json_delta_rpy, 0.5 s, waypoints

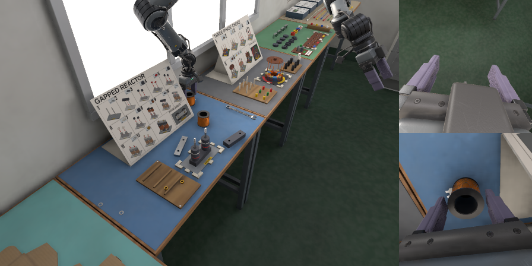R -183 -218 49, 0 0 -100, 11 -99 0, 71. L 563 0 334, 71 1 -71, 0 -100 0, 94. Base. Camera 647 -1016 799, -52 54 -66, 73 68 -1

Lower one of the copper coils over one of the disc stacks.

{"right": {"position": {"x": 0.5, "y": -0.5, "z": 5.8}, "rotation": {"roll": 0.0, "pitch": 0.0, "yaw": 0.3}, "grip": 0.54}, "left": {"position": {"x": 0.0, "y": -0.1, "z": 0.2}}, "base": {"forward": 0.1, "left": 0.0, "turn_left": 0.0}}
